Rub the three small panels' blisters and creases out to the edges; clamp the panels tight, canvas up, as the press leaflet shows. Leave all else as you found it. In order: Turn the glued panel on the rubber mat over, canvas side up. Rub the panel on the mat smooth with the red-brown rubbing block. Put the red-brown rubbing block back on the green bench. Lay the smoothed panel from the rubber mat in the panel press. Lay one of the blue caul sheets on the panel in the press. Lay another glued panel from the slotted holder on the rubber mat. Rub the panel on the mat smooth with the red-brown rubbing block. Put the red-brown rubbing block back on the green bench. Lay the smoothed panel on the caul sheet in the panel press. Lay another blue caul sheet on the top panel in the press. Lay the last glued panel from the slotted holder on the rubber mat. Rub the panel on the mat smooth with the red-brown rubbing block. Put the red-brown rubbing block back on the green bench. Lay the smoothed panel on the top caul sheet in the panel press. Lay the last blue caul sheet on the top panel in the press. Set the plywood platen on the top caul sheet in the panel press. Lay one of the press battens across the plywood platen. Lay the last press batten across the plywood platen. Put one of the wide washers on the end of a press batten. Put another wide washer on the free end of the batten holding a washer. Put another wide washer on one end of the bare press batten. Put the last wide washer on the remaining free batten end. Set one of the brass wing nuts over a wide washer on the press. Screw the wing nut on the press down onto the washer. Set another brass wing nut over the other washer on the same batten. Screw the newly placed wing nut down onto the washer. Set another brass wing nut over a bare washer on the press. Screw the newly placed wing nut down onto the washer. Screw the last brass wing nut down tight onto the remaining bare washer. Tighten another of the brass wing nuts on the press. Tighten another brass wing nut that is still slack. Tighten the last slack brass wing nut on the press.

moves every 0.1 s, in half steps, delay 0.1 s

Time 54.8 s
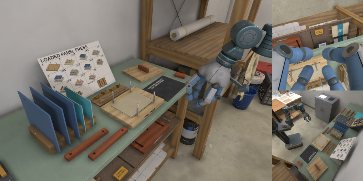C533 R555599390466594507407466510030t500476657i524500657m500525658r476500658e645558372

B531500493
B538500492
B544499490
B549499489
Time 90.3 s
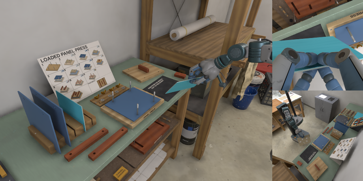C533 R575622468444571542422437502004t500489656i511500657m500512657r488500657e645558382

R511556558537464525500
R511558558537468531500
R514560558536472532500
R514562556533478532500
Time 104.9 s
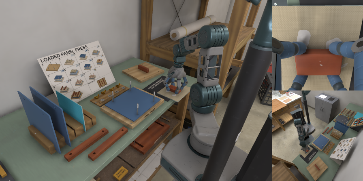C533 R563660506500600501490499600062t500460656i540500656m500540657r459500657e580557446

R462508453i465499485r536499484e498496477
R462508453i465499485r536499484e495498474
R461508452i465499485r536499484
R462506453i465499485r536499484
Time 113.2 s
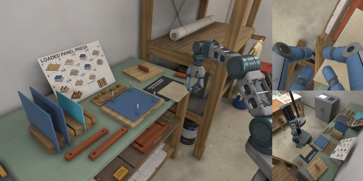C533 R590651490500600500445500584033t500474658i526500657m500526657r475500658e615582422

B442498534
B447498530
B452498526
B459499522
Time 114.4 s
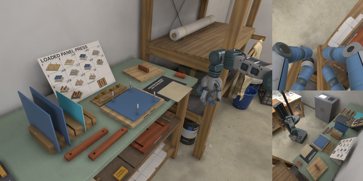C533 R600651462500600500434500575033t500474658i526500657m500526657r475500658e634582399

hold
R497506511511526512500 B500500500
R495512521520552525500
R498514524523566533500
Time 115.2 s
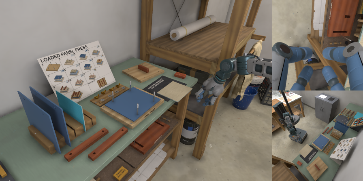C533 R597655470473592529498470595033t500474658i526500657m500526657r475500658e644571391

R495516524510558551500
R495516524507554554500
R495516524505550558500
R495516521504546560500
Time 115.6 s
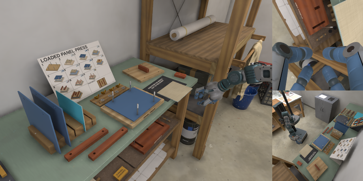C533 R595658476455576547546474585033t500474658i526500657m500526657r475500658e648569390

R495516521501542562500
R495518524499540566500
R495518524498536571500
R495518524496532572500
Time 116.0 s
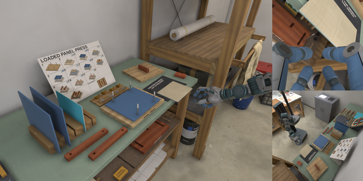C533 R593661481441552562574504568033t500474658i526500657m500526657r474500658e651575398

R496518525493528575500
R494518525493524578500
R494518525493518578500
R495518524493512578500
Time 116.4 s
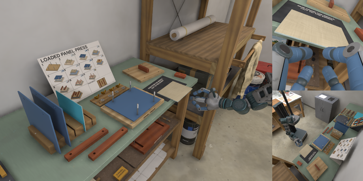C533 R592663486433525570573543554033t500474658i526500657m500526657r474500658e653586408

R496518523493508572500
R498512513497504547500
hold
hold
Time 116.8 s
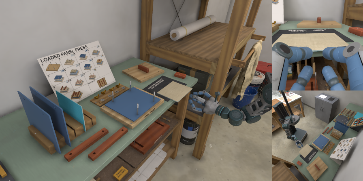C533 R591665490432500573552571548033t500474658i526500657m500526657r474500658e656610419

hold
hold
R500500500
R497500500
R480500505
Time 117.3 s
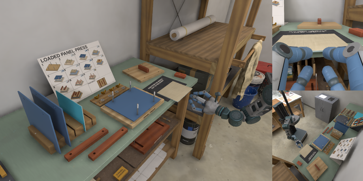C533 R591665489432500573552571549033t500474658i526500657m500526657r474500658e656611419

R462500509
R457500516
R468500524
R475500529
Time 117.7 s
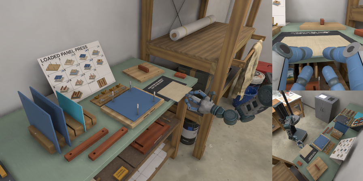C533 R584665492431500573551570549033t500474658i526500657m500526657r474500658e651611418

R475500526t500506500i495500500m500496500r505500500
R480500519
R488498514t500506500i495500500m500496500r505500500
R496498507t500506499i495500500m500496500r505500500
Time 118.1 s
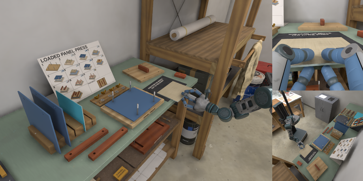C533 R579665497431500573551571549023t500480658i521500658m500522657r479500658e646613417

Rt500506500i495500500m500496500r505500500
Rt500506500i495500500m500496500r505500500
Rt500499500i495500500m500496500r505500500
Rt500498499i495500500m500496500r505500500
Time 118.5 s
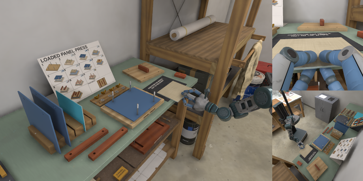C533 R579665498432500573552571549014t500485658i517500658m500518657r484500658e646612417

Ri495500500m500496500r505500500
Ri500500499m500496500r501500500
Ri500500499m500495500
Rm500495500r500500499
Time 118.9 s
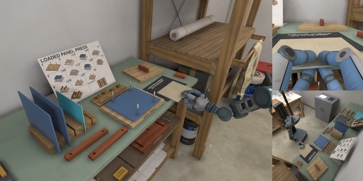C533 R579665497432500573552570549013t500483657i515500658m500515658r486500658e646612417

Rt500504498i490500495m500493496r510500495
Rt500513493i476500487m500481487r523500487
R503488497t500521488i465500477m500470477r534500477
R507468493t500515492i471500482m500475483r527500483
R500444489t500514492i471500481m500474482r528500481
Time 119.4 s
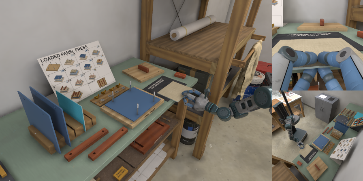C533 R579664497432500573552571549005t500487655i513500657m500511656r489500657e647609416

R479428481t500511494i474500484m500478485r525500484
R450422467500498500500t500514492i471500481m500475482r528500481
R425420455t500516490i468500477m500472479r531500477
R410420448499500499500t500518489i465500474m500469477r534500475
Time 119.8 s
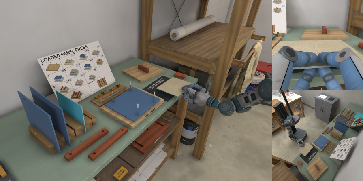C533 R575651493431500573552571549005t500487655i513500657m500511656r489500657e643598412

R401422444
R397432443
R392452440i465501474r533501475
R383468434499500499500
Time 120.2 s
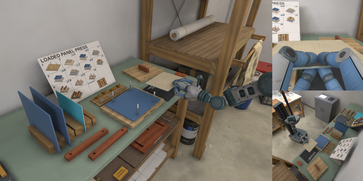C533 R555635482431501572552570549005t500487655i512500657m500511656r490500657e628584396

R382474432
R385478433
R382480432501502499500
R389494437i465501473r534501474
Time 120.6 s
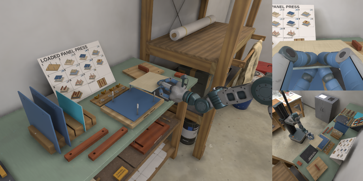C533 R531629467430502572552570548005t500487655i512500657m500511656r490500656e611580380

R404512445i465501473r534501474
R435522463i465501473r534501474
R468514483499500499500i465501473r534501474
R493504496i465501473r534501474
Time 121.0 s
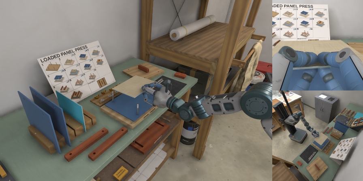C533 R511631455430503572553570548005t500487655i512500657m500511656r490500656e597585368

Ri465502473r534502474
Ri465502473m500470478r534502474
R499504501i465502473r534502474
R500520500496502493500i465502473r534502474
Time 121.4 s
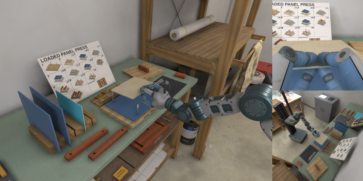C533 R511631455430504572553570548005t500487655i512500657m500511656r490500656e597585368

R500538500492502486500i465502473r534502474
R499542499488500481500i465502473r534502474
R500540503484500480500t500513492i472502481m500476484r527502482
R500536503482500478500t500505498i490501495m500492496r510501495
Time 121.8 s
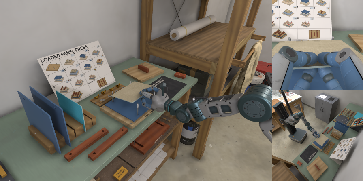C533 R511639456432516572561567543005t500487655i512500657m500511656r490500656e596586368

R500532500484500480500t500499500i501500500m500501500r499500500
R500520500491500487500t500497500i503500500m500503500r497500500
R500506500496500496500t500495499i505500499m500505499r495500499
Rt500487501i513500500m500514500r485500500
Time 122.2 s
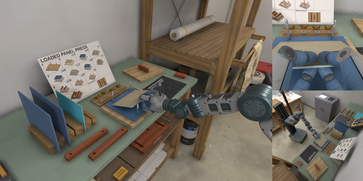C533 R511645456435530570568563537011t500484655i515500658m500514657r487500657e596585369

R499500499499500499500t500485501i514500499m500515500r484500499
R500504500488498490500t500493502i509500500m500512501r489500500
R499506501477494481500t500500501i503500500m500507500r497500500
R503508503472492476500m500503501r501500501
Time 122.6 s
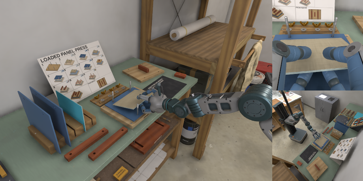C533 R510646455435535568570562535038t500471656i527500657m500528657r473500656e596585369

R501510501471492475500m500501501
R499510499470492476500i499500500m500497500
R501510499470492476500m500496500
R510508496477492481500
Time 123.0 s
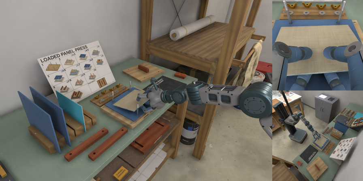C533 R510649455441561553580554526036t500474657i527500657m500529658r473500658e598587375

R516508491483494485500r501500500
R522506479490498493500
R528504477r501500500
R520502484r501500500
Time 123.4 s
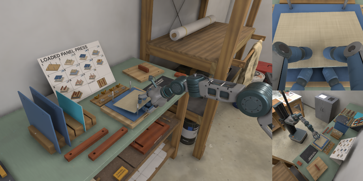C533 R514651452445571544584550523034t500474657i527500657m500527657r474500658e601585375

hold
Rr499500500
Rr499500500
hold
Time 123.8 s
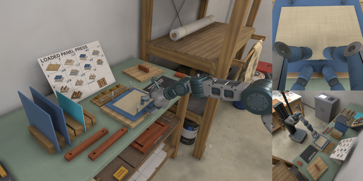C533 R516651451445571544584550523033t500474657i527500657m500526657r474500657e601584374

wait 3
R499502501m500501500
Rr498500500
hold
Rm500502501
Rr498500501
R507488493
R522468482499498499500r498500501
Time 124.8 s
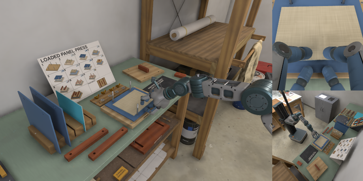C533 R516651451445571544584550523033t500474657i527500657m500526657r474500657e601584374

R538444467496500496500t500501499i498500499m500497499r502500499
R554434452492502491500t500506498i491500497m500490496r510500496
R563432438488504487500t500501499i497500499m500495498r504500498
R570430432485504484500t500505498i491500496m500490496r510500496
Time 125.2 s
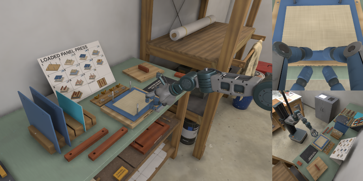C533 R523641445448574542585548522030t500475656i524500656m500524657r475500657e607574368

R575428427482506481500t500497502i504500502m500504502r496500502
R576426426482506481500t500502500i497500499m500497499r503500499
R573426426482506481500t500506498i491500497m500492497r508500497
R575428427482506481500t500499501i503500502m500504502r497500502
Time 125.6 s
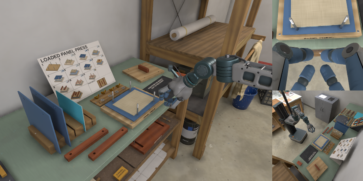C533 R541625428459584535591539513023t500477656i521500655m500520655r480500655e619562353

R575428427482506481500r494500503
R575428427482506481500
R575426427484506480500
R573428426484506480500
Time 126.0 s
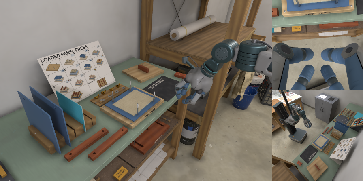C533 R557610413472592526596528505028t500476657i523500657m500523657r477500657e627558344

R557444441485506484500
R529472470
hold
hold
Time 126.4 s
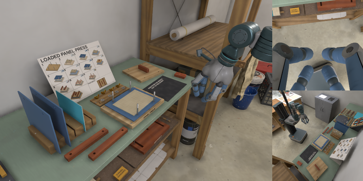C533 R567601403480596520598520501029t500476657i524500657m500524657r476500657e629557341

R500500500
hold
hold
B500500504
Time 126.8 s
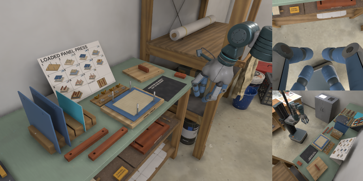C533 R567601403481596520598519500029t500476657i524500657m500524657r476500657e628557341

B500500515
B500500531
R499498496 B500500546
B500500558
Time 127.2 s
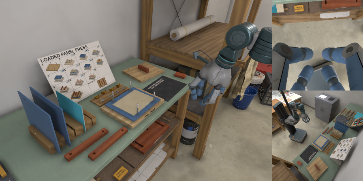C533 R559601393479596518598519509029t500476657i524500657m500524657r476500657e626557336

R499500499 B500500565
R500500500500498500500 B500500569
R500500500 B500500568
B500500564
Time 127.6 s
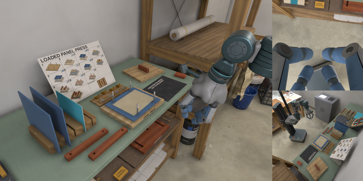C533 R544601364476596513594519529029t500476657i524500657m500524657r476500657e621557323

B500500555
B500500543
B500500529
R500500503 B500500513
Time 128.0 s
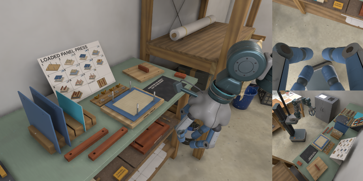C533 R538601344474596510589519542029t500476657i524500657m500524657r476500657e620557313

R501500504500502500500 B503500501
B509500495
B516500494
B523500493
